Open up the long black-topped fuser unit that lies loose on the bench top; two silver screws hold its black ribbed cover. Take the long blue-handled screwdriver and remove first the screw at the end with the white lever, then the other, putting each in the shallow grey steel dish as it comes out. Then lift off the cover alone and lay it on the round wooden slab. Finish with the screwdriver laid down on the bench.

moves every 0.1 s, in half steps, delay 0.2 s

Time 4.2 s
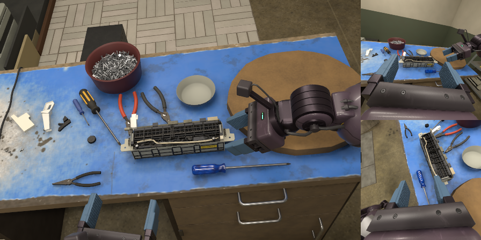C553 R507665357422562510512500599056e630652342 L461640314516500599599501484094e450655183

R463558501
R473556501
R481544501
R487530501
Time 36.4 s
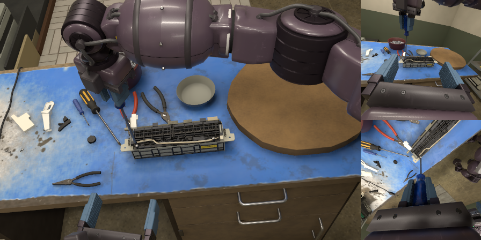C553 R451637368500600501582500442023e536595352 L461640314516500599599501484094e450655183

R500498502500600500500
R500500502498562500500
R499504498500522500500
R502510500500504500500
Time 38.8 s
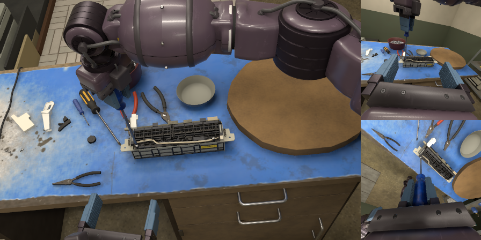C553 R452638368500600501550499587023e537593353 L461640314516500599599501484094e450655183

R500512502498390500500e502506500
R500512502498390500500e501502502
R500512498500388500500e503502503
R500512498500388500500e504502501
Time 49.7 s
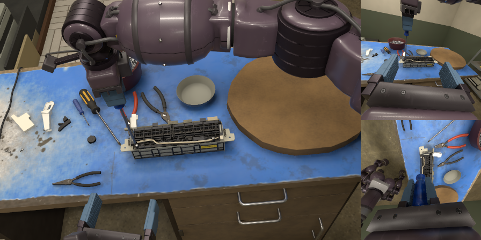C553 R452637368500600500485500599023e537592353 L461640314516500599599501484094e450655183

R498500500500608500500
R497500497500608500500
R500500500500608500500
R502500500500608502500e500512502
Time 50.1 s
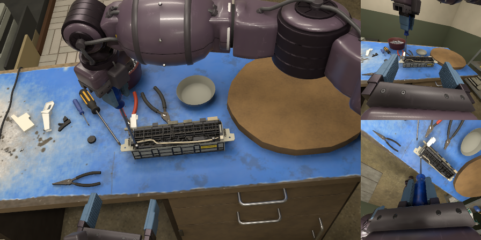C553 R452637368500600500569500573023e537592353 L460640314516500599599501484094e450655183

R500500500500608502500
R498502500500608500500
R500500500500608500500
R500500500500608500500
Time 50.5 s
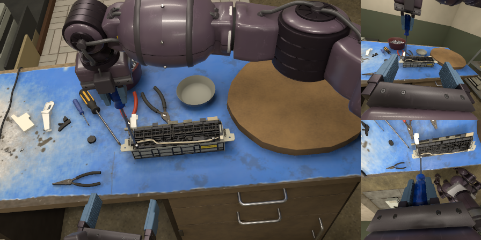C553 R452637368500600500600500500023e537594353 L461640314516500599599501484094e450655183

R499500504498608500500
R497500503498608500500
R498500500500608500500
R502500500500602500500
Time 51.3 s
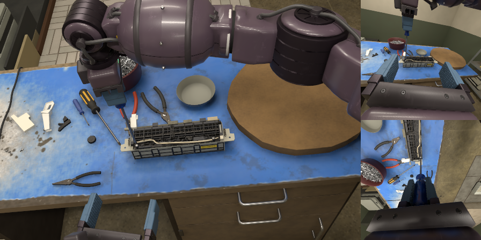C553 R452638369500600500517500401023e537595352 L461640314516500599599501484094e450655183

hold
hold
hold
hold
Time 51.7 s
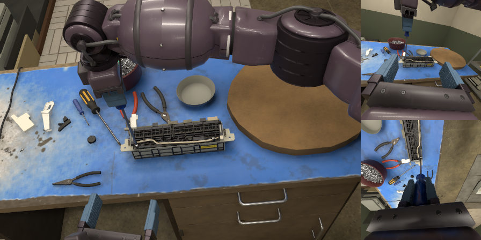C553 R452638369500600500516500401023e537596352 L461640314516500599599501484094e450655183

hold
R500510500500454500500
R500510500500408500500
R500512500500392500500
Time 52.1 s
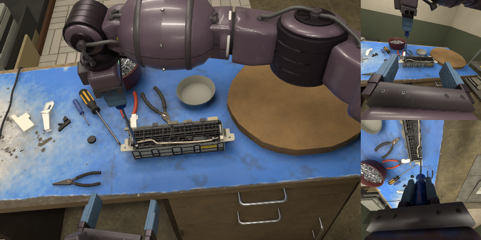C553 R452638369500600500520500402023e536596352 L461640314516500599599501484094e450655183

R499512498500390498500
R497510497500388498500
R500510498500388500500
R500510502498388500500
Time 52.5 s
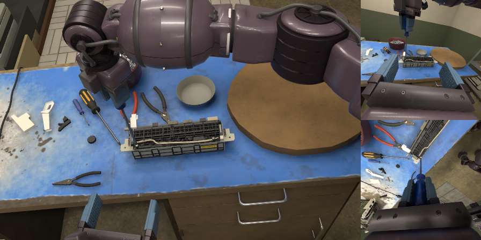C553 R452638368500600500577500437023e536595352 L461640314516500599599501484094e450655183

R500510502498388500500
R500510498500388500500
R500510498500388500500
R500510498500388500500
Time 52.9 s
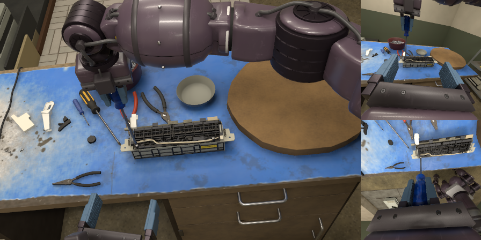C553 R451638369501600500599499513023e536593352 L461640314516500599599501484094e450655183

R500510498500388500500
R500510502498388500500
R501510502498388500500e503510503
R500510502498388500500
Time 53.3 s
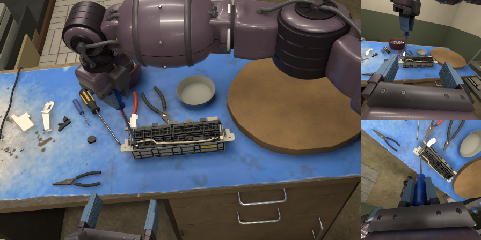C553 R452638368501600501559499581023e537592353 L461640314516500599599501484094e450655183

R500510502498388500500
R500510502498388500500
R500510498500388500500
R500510498500388500500
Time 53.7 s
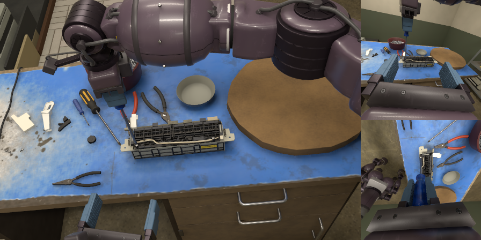C553 R452638369501600501472500596023e537592353 L461640314516500599599501484094e450655183

R500510502498388500500
R500510502498388500500
R500510498500388500500
R500512498500388500500
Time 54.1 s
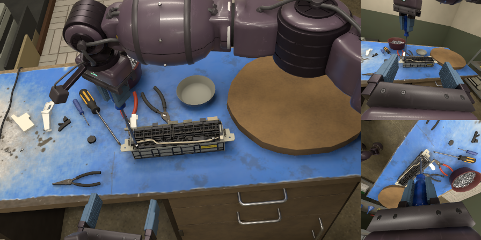C553 R452638369500600500411500545023e537591353 L461640314516500599599501484094e450655183

R501512502498390500500
R498510501499390498500
R498510500500390498500
R498510500500390498500
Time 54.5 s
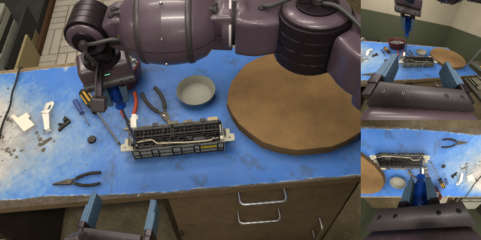C553 R452638369500600500406500466023e537591354 L461640314516500599599501484094e450655183

R502510500500398500500
R502510500500434500500
hold
hold
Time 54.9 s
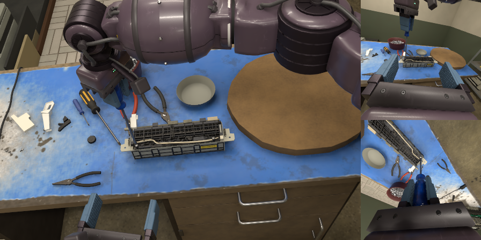C553 R452638369500600501449500414023e537590353 L461640314516500599599501484094e450655183

R500510500
hold
L500502500500500500460
R500502500 L500502500500500500460
R500490502498504500500 L500500502500500500460
R500472498498538500500
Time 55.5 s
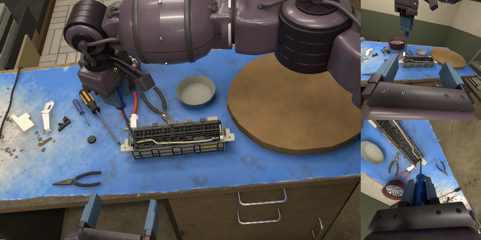C553 R452638369500600501458501409023e537590354 L461640314516500599599501484094e450655183

R502456490500572500500
R507464473500586500500 L500500498500500500460
R509482457500586500500 L500504500500500500464
R513494450498584500500e517508513 L500504500
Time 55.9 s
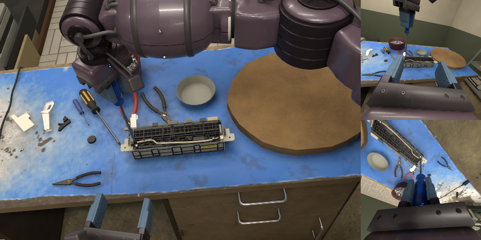C553 R452634368500600500441500419023e538587354 L461639314516500599599501484073e450656183

R514496446498584500500e520512511
R518496445498586501500 L500500500
R516498438500584500500
R516498438500586500500
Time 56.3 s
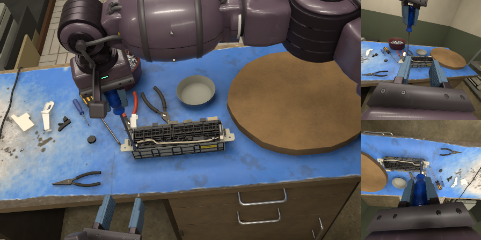C553 R455630358500600500403500478023e541588357 L461640314516500599599501484036e450655183

R513496441498588500500
R517496442498588501500
R517496440498588501500
R516498438498588500500
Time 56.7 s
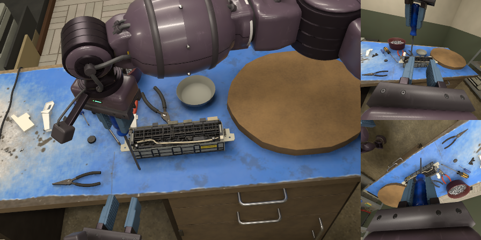C553 R458629345500600501409500541023e544588358 L461640314516500599599501484029e450655183

R511498439498590500500
R510498436500590500500
R503498437500590500500
R496498441498592500500
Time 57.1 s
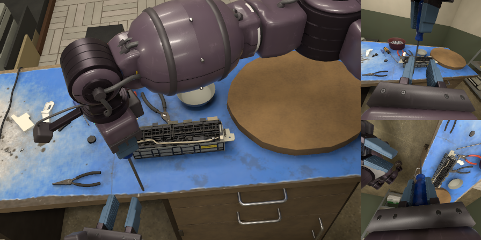C553 R461628333500600500446500584023e544590358 L461640314516500599599501484029e450655183

R493500447498594500500
R492500451500584500500
R493500463500550500500
R495500478500518500500 L500500498500500500470
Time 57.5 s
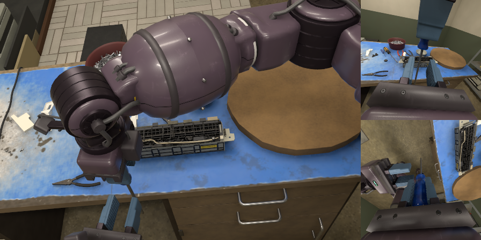C553 R462628319500600500520500598023e540591355 L461640314516500599599501484029e450655183

R500500492
R500500498
hold
hold
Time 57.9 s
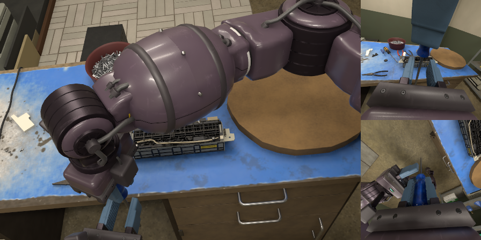C553 R461628313500600500542500591023e537591353 L461640314516500599599501484029e450655183

hold
hold
hold
R500500502500500502529
hold
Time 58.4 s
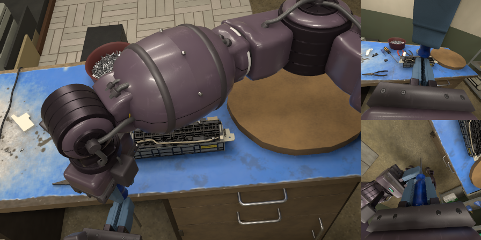C553 R461628313500600500542500591023e537591353 L460640314516500599599500484004e450655183

hold
hold
hold
hold
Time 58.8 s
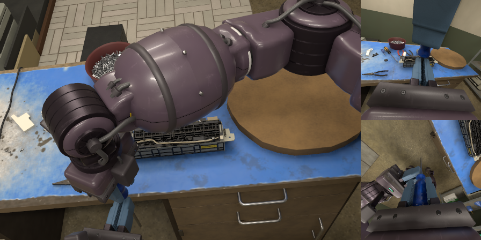C553 R461628313500600500542500591031e537591353 L461640314516500599599501484004e451656183

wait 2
R500498498
R500488498
R500470500
R500446500
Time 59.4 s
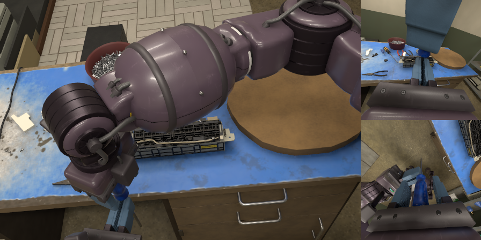C553 R461628313499600500542500591052e537591354 L461640314516500599599501484004e450655183

R499432504
R497434520502496507500
R493450544504494516500
R488476573506492526500
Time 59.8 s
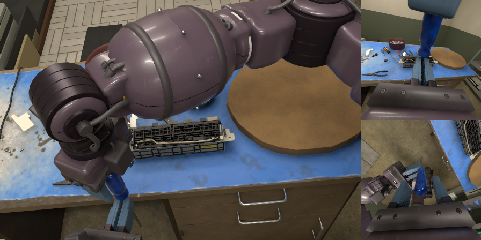C553 R461617313499600500542500591052e537585353 L461640314516500599599501484004e450655183

R482500595508488533478 L500500502
R484524595510486535500
R487544585512486536500
R493564570510488535500
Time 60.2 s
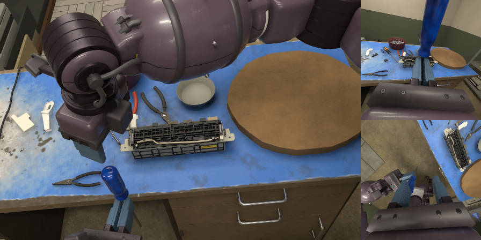C553 R459611325485599503537503593052e545583359 L461640314516500599599501484004e450655183

R495580561508490533500
R496590557508488533500
R495590554510488533500
R497590553510488533500
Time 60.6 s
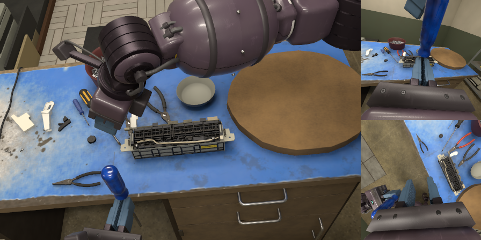C553 R456624344457590507526505597030e558594366 L461640314516500599599501484004e450655183

R497590553509488531500
R498590555509490531500
R497590553508490533500
R497588547507490531500
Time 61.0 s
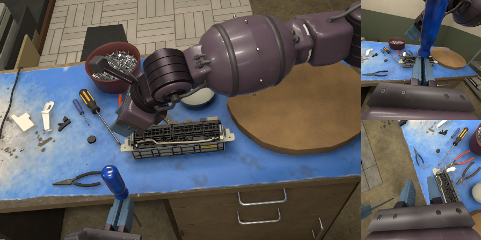C553 R455643355436576507515503599030e569608368 L461640314516500599599501484004e450655183

R494582542506490526500
R488574530506494518500
R485566517503496511500
R482558506
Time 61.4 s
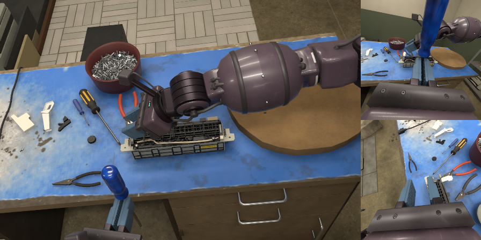C553 R453662366420560505507501600030e576621365 L461640314516500599599501484004e450655183

R483550504
R485534500
R492520500
R498508501
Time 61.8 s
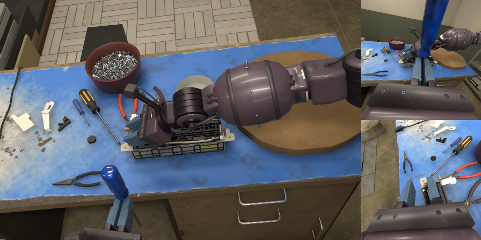C553 R450674368417556505505500600030e572627362 L461640314516500599599501484004e450655183

hold
hold
R500510500500500500486
R500520502
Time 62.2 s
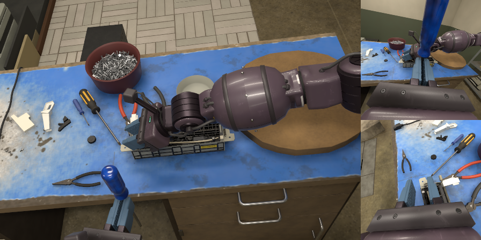C553 R449677369417556505506500600030e571628361 L461640314516500599599501484004e450655183

R500522502
R500516502e494500499
R500512500e496498499
R500508502
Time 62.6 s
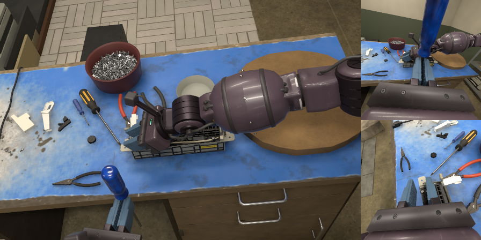C553 R449680369417556505506500600017e570630360 L461640314516500599599501484004e450655183

hold
R502508500
hold
hold
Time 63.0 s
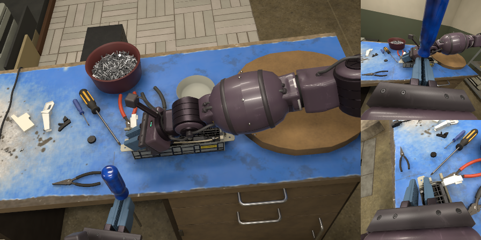C553 R448681369417556505506499600016e569629360 L461640314516500599599501484004e450655183

R500504500
R500502500498500500495
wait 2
R502502499500500498497
hold
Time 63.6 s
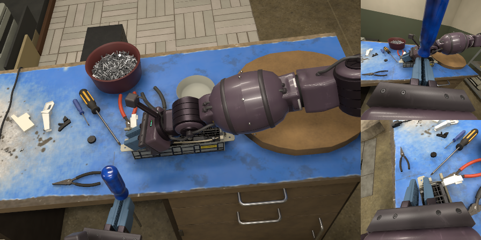C553 R448681369417555505505500600011e569629360 L461640314516500599599501484004e450655183

R502502500500500500497
hold
R500502500
R500502500500500500504
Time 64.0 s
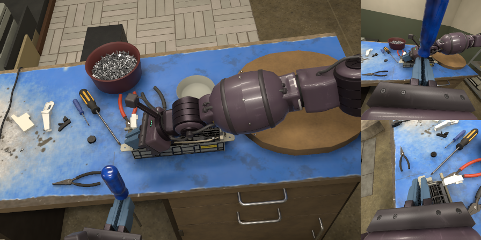C553 R449681369417556505505500600005e569629360 L461640314516500599599501484004e450655183

hold
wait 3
R500498500
R500492500
R500484500
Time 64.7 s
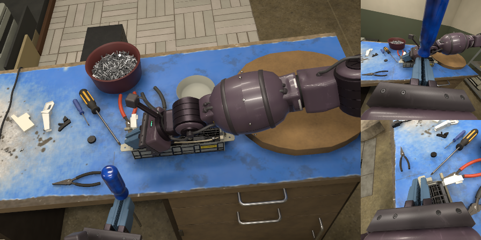C553 R449681369417555505505500600005e569629360 L461640314516500599599501484004e450655183

R500474500
R500464500
R502458500
R508452508499502498500
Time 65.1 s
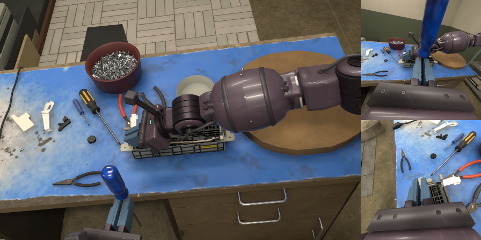C553 R449678369417556505506500600005e570628360 L461640314516500599599501484004e450655183

R515450522499506498500
R531468547499510498500e528472519
R550490570499514496500
R560500581498516493500
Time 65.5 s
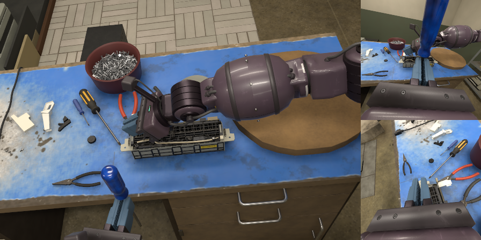C553 R450669370418556506507500600005e573624363 L461640314516500599599501484004e450655183

R561502584498516493500
R560502583500516494500
R561504584500518494500
R561504584498518493500e531478510 L500500500
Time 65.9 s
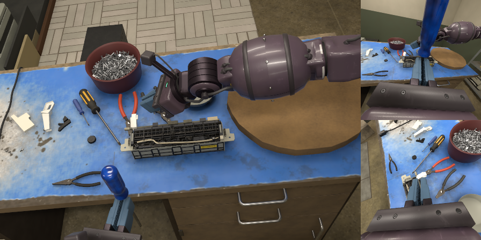C553 R462667388421560514519501598005e582620367 L461640314516500599599501484004e450655183

R561502584498518493500
R557502578500516494500
R554512571500514494500
R541524558499512496500
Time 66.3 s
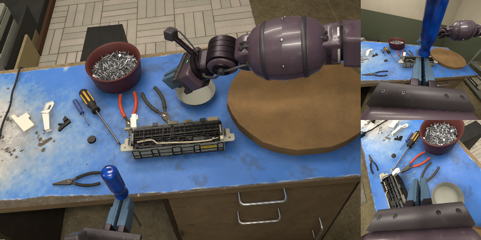C553 R475667406427564524531501595005e589615369 L461640314516500599599501484004e450655183

R528536538499508498500
R512546517
R504550507500502498500
R500542500
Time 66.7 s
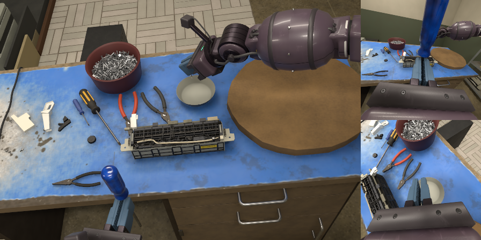C553 R484672418431567529539500592005e591616369 L461640314516500599599501484004e450655183

R500526500
R500510500
hold
hold
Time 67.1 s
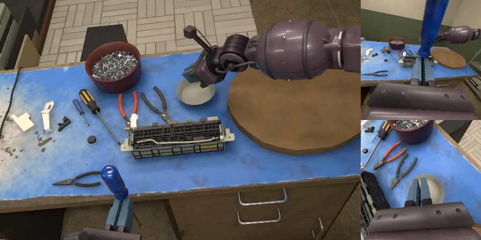C553 R484680419432567530540500592005e588620368 L460640314516500599599501484004e450655183

R503508503
R504518507
R507528512
R507534514
